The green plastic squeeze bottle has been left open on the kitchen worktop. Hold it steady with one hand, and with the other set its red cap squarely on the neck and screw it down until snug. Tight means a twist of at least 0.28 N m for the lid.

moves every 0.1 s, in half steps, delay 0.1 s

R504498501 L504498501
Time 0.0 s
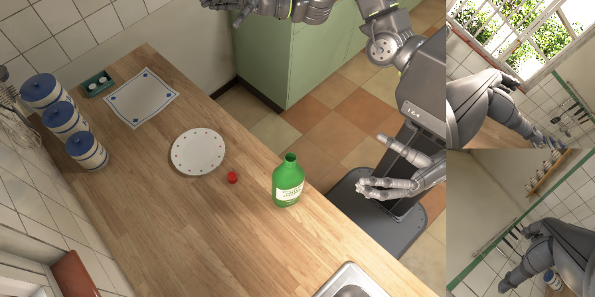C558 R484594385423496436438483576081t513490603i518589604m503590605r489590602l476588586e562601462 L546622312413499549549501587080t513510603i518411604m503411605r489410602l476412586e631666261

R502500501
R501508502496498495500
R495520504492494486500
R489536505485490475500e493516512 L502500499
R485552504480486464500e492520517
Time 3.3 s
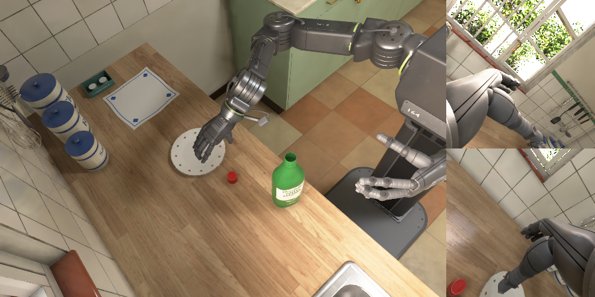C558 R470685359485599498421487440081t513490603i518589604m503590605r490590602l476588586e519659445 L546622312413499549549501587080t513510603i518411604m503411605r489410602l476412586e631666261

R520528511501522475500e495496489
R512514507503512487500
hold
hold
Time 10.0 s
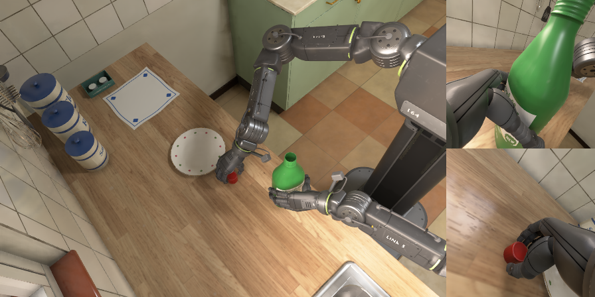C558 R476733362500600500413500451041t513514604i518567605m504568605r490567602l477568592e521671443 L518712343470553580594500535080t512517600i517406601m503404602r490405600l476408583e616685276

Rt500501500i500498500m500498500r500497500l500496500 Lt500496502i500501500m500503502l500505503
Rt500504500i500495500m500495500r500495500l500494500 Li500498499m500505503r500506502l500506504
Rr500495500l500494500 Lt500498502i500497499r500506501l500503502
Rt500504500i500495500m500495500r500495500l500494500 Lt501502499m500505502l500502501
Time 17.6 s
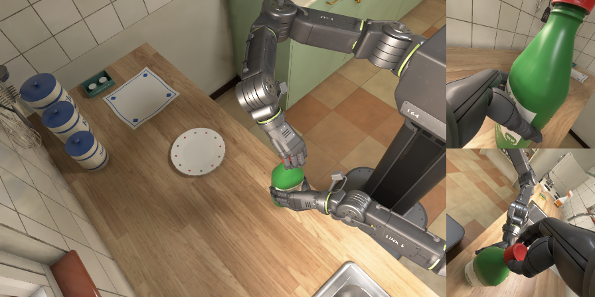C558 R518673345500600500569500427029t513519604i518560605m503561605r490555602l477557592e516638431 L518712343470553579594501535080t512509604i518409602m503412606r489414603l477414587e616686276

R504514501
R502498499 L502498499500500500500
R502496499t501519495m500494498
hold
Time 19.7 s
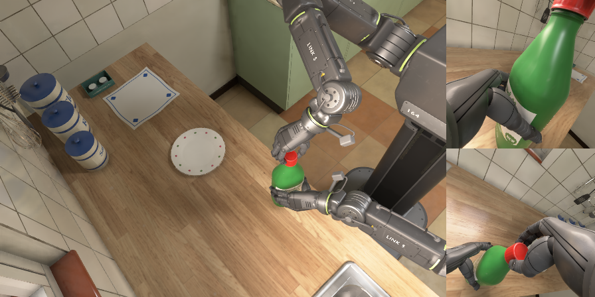C558 R518673344501600499401501485028t512520604i518560605m504561605r490554602l477556592e527609422 L518712343470553580594501535080t511508604i517410603m504413606r490414603l477414587e617686276

R501500502502552501500e548448435
R502500501502544499500e542460443 Lt502470503i500514503r499508501
R504500501502542499500i498479493e539468446
R504500501502546499500e537474444
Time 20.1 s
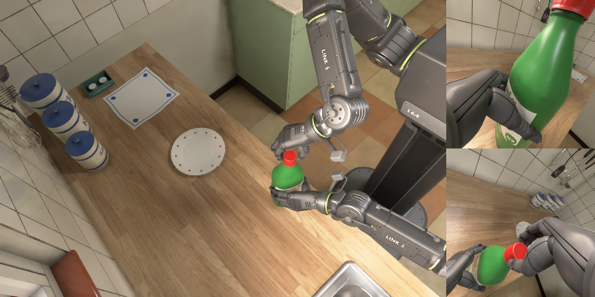C558 R518673344500600500402501518028t514521604i518560605m504561605r490554602l477556592e537597410 L518712343470553579594501535080t512508604i517411603m504413606r490414603l477414587e616686276

R502500501502568499500e546478425
R502500501502588499500t502524492i500484496m501491497e548484410
R504500499501574502500t499509498i501495499m500497499
R506500498501534502500t498500500i501500500m500501500r500501500l500501500
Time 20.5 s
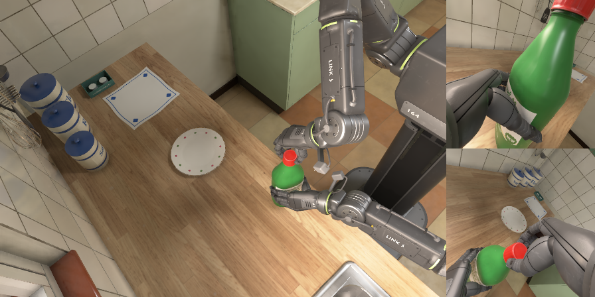C558 R517673344501600500418501557028t516520604i516560605m504561605r490554602l477556592e545593398 L518712343470553579594501535080t512508604i517411603m503413606r489414603l477414587e616686276

R505500503500468500500t498499500i500501500m500502500r500502500l500502500
R504500507500414500500t499498500i500501500m500502500r500503500l500503500
R504500507500380500500t499498500i500501500m500502500r500503500l500503500e459512607
R504498507500368500500t499494500i500505500m500505500r500507500l500507500e425548635 Lt502471503i500512503m499514501r500509502
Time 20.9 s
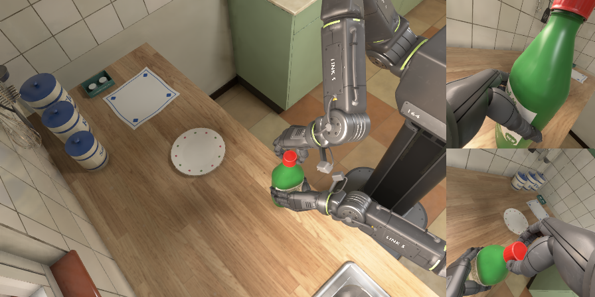C558 R518674344500600500407500538033t515518604i517563606m503563605r490556602l477558592e546592399 L518712343470553579594501535080t512508604i517411603m503413606r489414603l477414587e616686276

R504498505500364500500t499492500i500506500r500510500l500510500e397598653
R501498502498364501500t499495500m500502500r500509500l500509500e395632653
R499498502498366501500t499498500i500501500e410656639
R497498503498366501500i500498500m500499500e437652617
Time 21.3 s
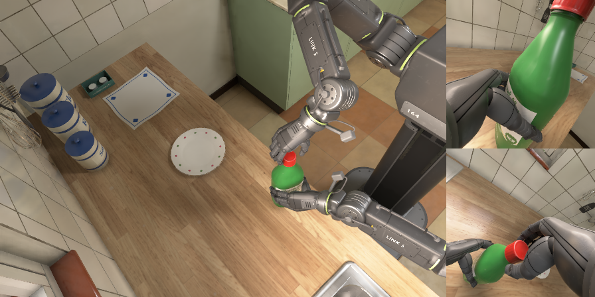C558 R518674344501600501410501457045t513511604i517569606m503567605r490566602l476568592e531605424 L518712343470553579594501535080t513508604i517410603m503413606r489414604l477414587e616686276

R497498503498366501500 L504500501
R496498501496374501500
R498496499494412502500
R499496498
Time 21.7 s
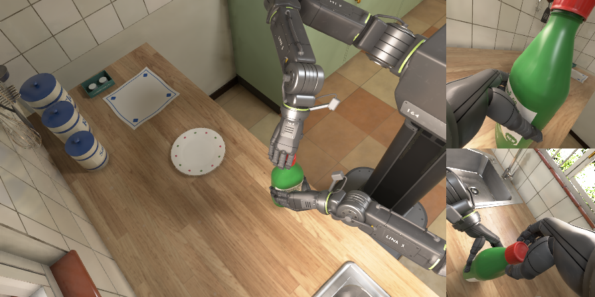C558 R517674345500600502467502406043t513511605i517567606m503567605r490567602l477569592e523627441 L518712343470553579594501535080t513508604i517410603m503413606r489414604l477414587e617686276

hold
hold
hold
R502498501500498500500t500503500i501497500m500497500r500497500l500497500 Lt500471503m500514501r500508501
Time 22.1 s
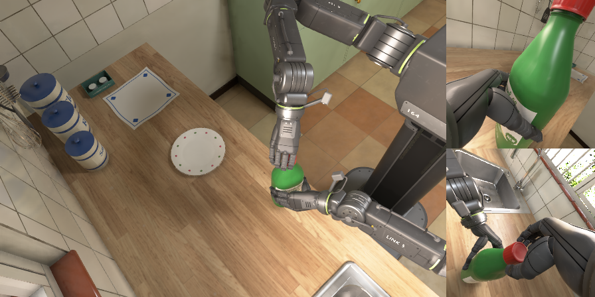C558 R517673344500600500478500403043t513511605i517567606m503567605r490567602l477569592e522630442 L518712343470553579594501535080t513508604i517410603m503413606r489414604l477414587e617686276

R500498500t500505500i501495500m500495500r500495500l500494500
Rt500505500i500495500m500495500r500495500
R502500499500498500500t500505500i500494500m500495500r500495500l500495500
R504500501500500500500t500504500i500494500m500495500r500495500l500495500
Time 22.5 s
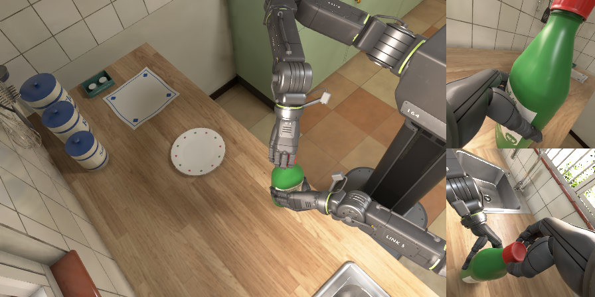C558 R517673344500600500478500402034t513516605i518563606m503562605r490562602l477563592e522630442 L518712343470553579594501535080t513508604i517410603m503413607r489414603l477414587e617686276

R504500501500506500500t500504500i500499500m500495500r500495500l500495500 L502500501500498500500
R502498501500532500500t499500500i500497499m500499500r500494500l500494500
R504500501502560499500t501513497i499491498m500497499
R504500501500580500500t503525493i499485496m500494498e505460474
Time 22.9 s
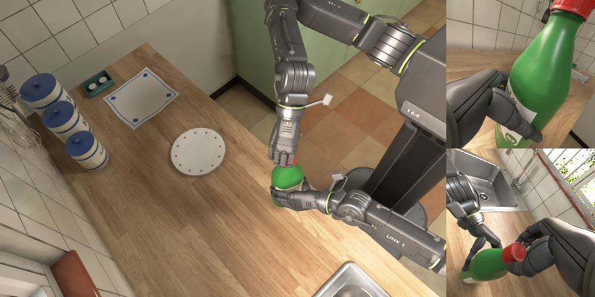C558 R517673345501600500468500405031t512516605i518561606m503560606r490556602l476557592e522629442 L518712343469553579593502536080t512508604i517411603m503413607r489414603l477414587e617687276

R504500501501586502500t504527491i499485496m500493497 L504500499
R504498501501588502500t504528490i499483495m500492497 L504500499501498498500
R504498501501588502500t505530488i499481494m501491496e505446436 Lt499470503r500509502
R506498498501588502500t504530488i499479494m501490497e515432425
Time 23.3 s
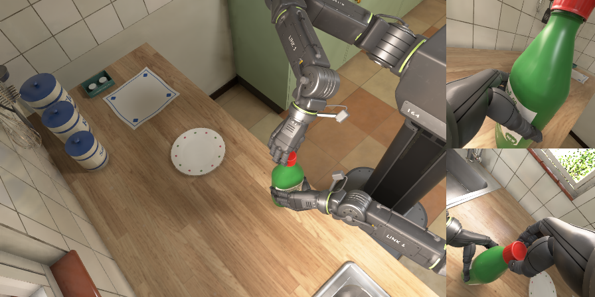C558 R517674345501600500425501434028t512520604i518561605m503560605r490554602l476555592e523622437 L518712343469553579593501536080t512508604i517411603m503413607r489414603l477414587e617687276

R506498498500588500500e531416415
R506498498500588500500e549404406
R504498501501586502500e560404403 L502500501
R504498501502572501500e561422413 L502500501500498500500
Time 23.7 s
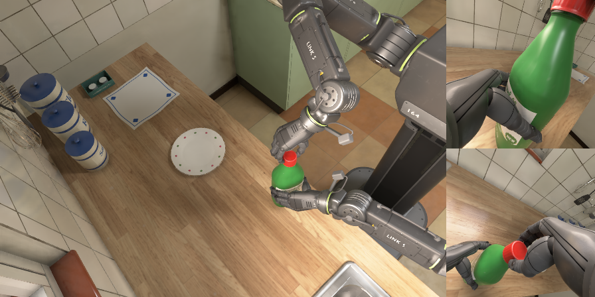C558 R518674345501600500402501482028t512521604i517561606m503560605r490554602l476555592e527609423 L518712343468553579593501536080t512508604i517411603m503413607r489414604l477414587e617687276

R502498499502558501500t504526491i500480494e553444427
R502498501500550500500t505521493i499482495m500491497e543460438
R502498501500546500500t508525491i499481494m500490496
R504498501500546500500t509528489i498480494m500489496e531478448
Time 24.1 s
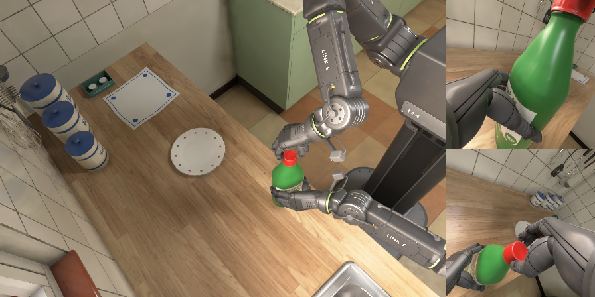C558 R518674345500600500402500519028t508520604i519561606m503560605r490554602l476555592e537597410 L518712343468553579593501537080t512508604i518411603m503413607r489414604l477414587e617688277

R504498501500544500500t511530488i498479493e534480449 L502500499499498498500
R504498501500536500500
R504498501500526500500t513530488
R502498501500518500500t514530488
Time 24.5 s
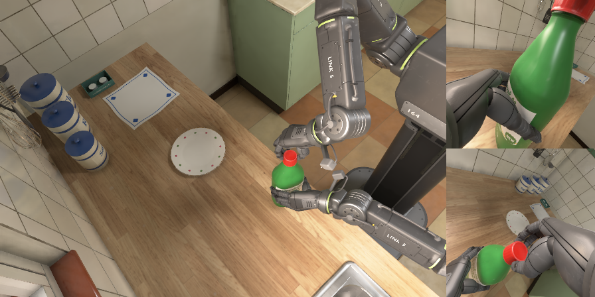C558 R518674344500600500409500542026t507521603i521560605m503560605r490554602l476555592e543593402 L518712343468553579593501537080t511508604i518411603m503413607r490414604l477414587e617688277

R502498501500516500500e509500481
R502498501502516499500t516530488i496479493 Lt502470503
R502498501502516499500e513496478
R502498501500518500500
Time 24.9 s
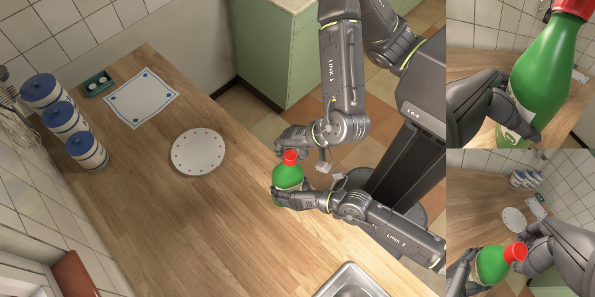C558 R518674344500600500414500550027t507521604i521560605m503560605r490554602l476555592e544593399 L518712343468553579593501537080t511508604i518411603m503413607r490414604l477414587e617688276

R502498501500518500500t516531487e513494480
R502498501500500500500e499502496 L502498501500500500500
Lt503471502i499510502r500504500
Rt516531487
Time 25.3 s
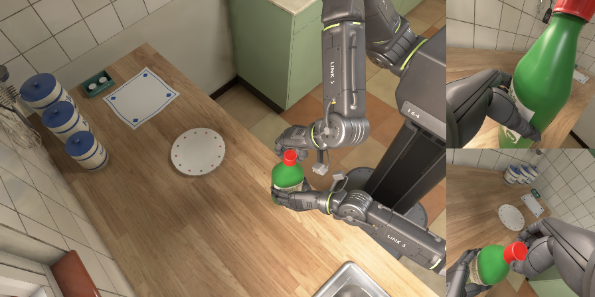C558 R518674344500600500416500554027t510520604i520560605m503560605r490554602l476555592e546592397 L518712343469553579593501536080t511507604i518412603m503413607r489418605l477414587e617687276

hold
hold
Rt512530488
R502500501500498500500t506515496i498490498m500495499
R502498501500494500500t499500500i500501500m500501500
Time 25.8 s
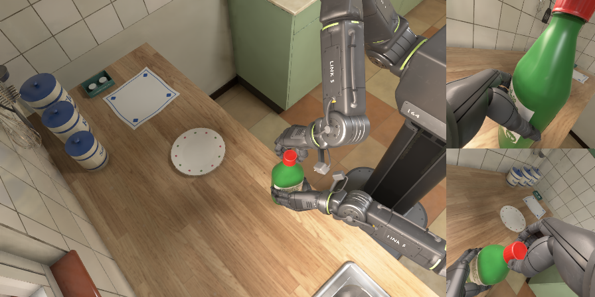C558 R518674344500600500415500552027t513520604i520560605m503560605r490554602l476555592e545592398 L518712343469553579593501536080t511506604i517412603m503413607r489417604l477414587e617687276

R502498501500494500500t500499500r500501500l500501500 Lt504471502m500515500r501505501
R502494501500494500500t500498500i500501500m500501500r500502500l500502500 Lt503478503i499508502m500511501r501504501
R501474504501494502500t501498500i500501500m500501500r500503500l500503500 Lt501493502i500503501m500504501r500501500
R498454507500490506500t500497500i500502500m500502500r500504500l500504500 Lt499500500i500499500m500499500r500499500
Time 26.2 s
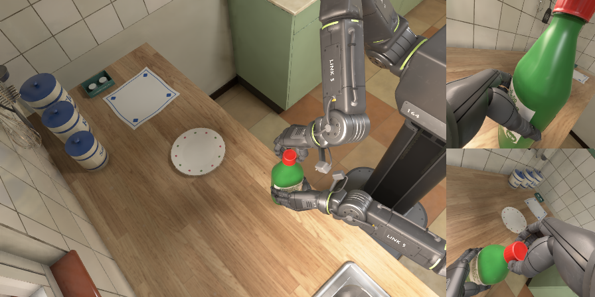C558 R518673345500600501413500549032t512519604i520563606m502562606r490555602l476556592e545592399 L518712343468553579593501536080t512506604i517412603m503413607r489417604l477414587e617688276

R490442517501482512500t500491500i499508499m501509499r500510500l500511500 L502498501t499501500i500499500m500499499r500498500l500499499
R483442528503472518500t500489500i498510499m501512499r500515500l500513500 L504498499t499500500i500498500m500498499r500498500l500498499
R473452537504466522500i498507500m501507500r500511500l500513500 L504494493t500501500i500498500m500498498r500497499l500497498
R466462543502464522500i499502500m500502500r500507500 L508488485t500504498i500495498m500494496r500494497l499493495
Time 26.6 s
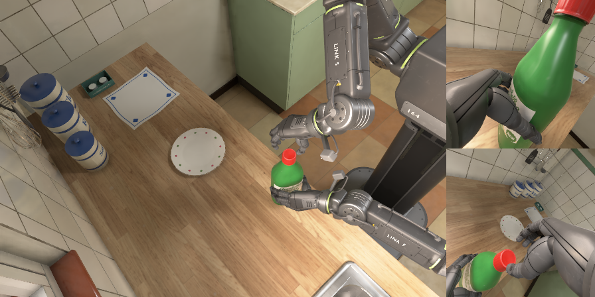C558 R516665347494600501408494540046t512511604i519570605m503570605r490565602l476567592e547589406 L518711343468553579593501537080t511510603i517409603m503411606r489415604l477414587e617688276

R461474548502462524500r500503500l501503500e484512585 L514478469t501512494i500491495m500490493r500488494l500490492
R460480550502462524500m500499500e464532595 L521470455t500512494i500491494m500487492r501485492
R458488551502464524500e449554603 L527460441t501509495i500494496m500492495r501489494l500494495
R458492551502464524500e444572607 L530452429i500498498m500497498r500495497
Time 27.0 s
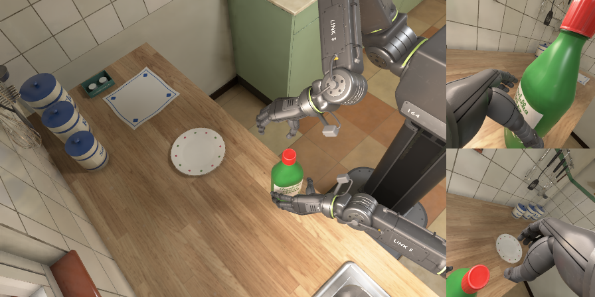C558 R508659355480598499403480517053t512506604i518572605m503572605r490572602l477574592e546591421 L520708338468553579593501537080t511518599i517401599m503401600r489404599l477407582e620684273

R458498551504464524500t500501500e443592611 L535448422t506501499m500501501r500499499l499497498
R459500548504464522500e449606609 L534448420t501500499
R462502544503468520500e461608598 L532452427t498500499
R469502540501472518500e473604584 L529460438t498500500l499498498
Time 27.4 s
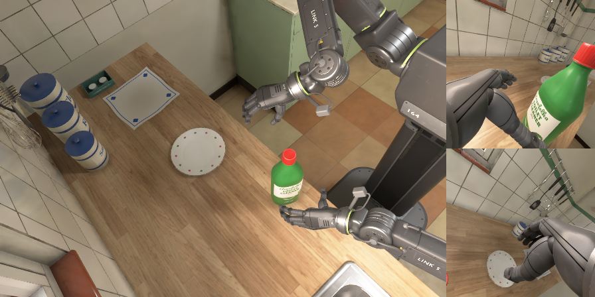C558 R500658364467594495406467494053t512507604i518572605m503572605r490572602l477574592e536606441 L526700325468553579593501537080t515522597i517399597m503399599r489399596l477404580e628673264

R479504531502480514500e483584559 L523470454
R487504522501488510500e490562538 L516480469
R495502512500494506500 L510488483l500498498
hold
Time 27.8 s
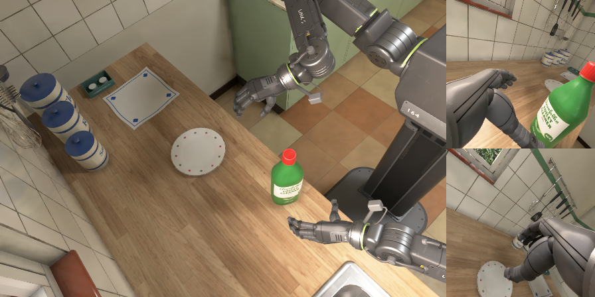C558 R494659369460591491411459481052t512507604i518572605m503572605r490572602l477574592e532622454 L529694316468553579593501537080t513522597i517399597m503399599r489399595l477404580e633663260

hold
hold
hold
hold
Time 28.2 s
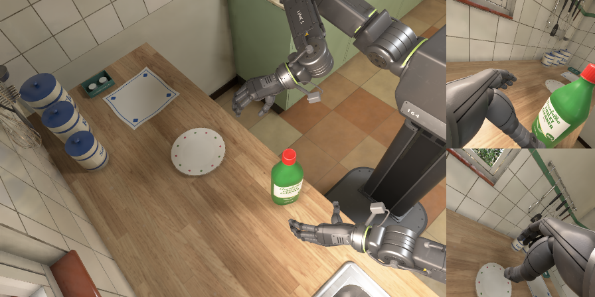C558 R494659370459590490412457480052t512507604i518572605m503572605r490572602l477574592e532624456 L530694315468553579593501537080t513522597i517399597m503399599r489399595l477404580e634662260

hold
hold
hold
hold
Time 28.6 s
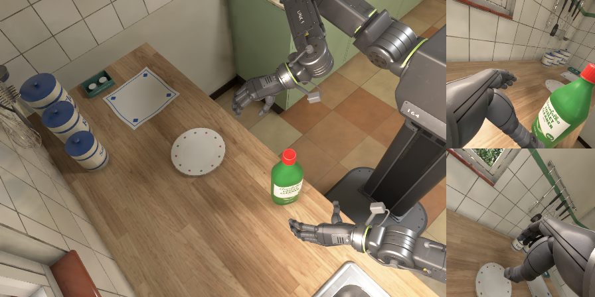C558 R494659370459590490412457480052t512507604i518572605m503572605r490572602l477574592e532624455 L530694315468553579593501537080t513522597i517399597m503399599r489399595l477404580e634662260

hold
hold
hold
hold
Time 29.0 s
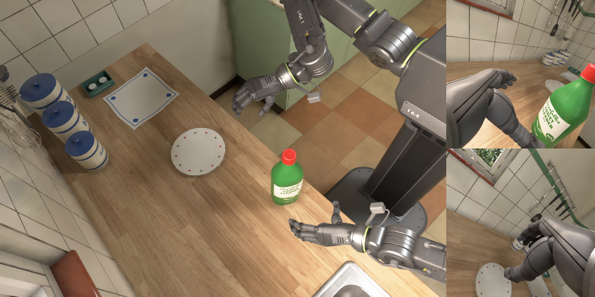C558 R494659370459590490412457480052t512507604i518572605m503572605r490572602l477574592e532624455 L530694315468553579593501537080t513522597i517399597m503399599r489399595l477404580e634662260

done
